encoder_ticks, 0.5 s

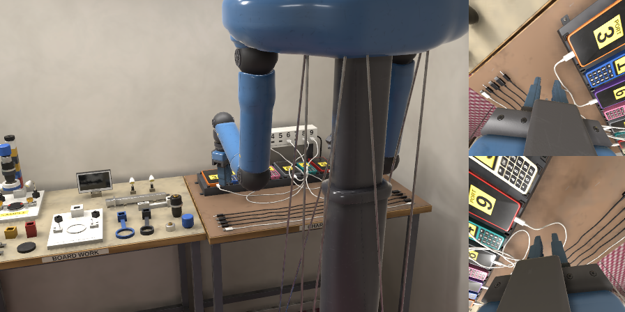R joints 1 -1 113 0 -112 44, 418 -224 907, 0 0 -100, -72 -70 1, 21. L joints 4 -1 113 0 -112 41, 421 239 907, 0 0 -100, 71 -70 0, 26. Torso joints 744. Base. Camera -1218 605 1608, 91 -22 -34, -25 -97 -3
2063,2037,3335,2046,770,2554,21,2092,2040,3332,2048,773,2518,26,744,0,0,2048

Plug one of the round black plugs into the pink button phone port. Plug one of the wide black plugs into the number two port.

2215,1976,3401,2046,766,2620,26,2146,1968,3407,2050,769,2688,21,744,0,0,2048
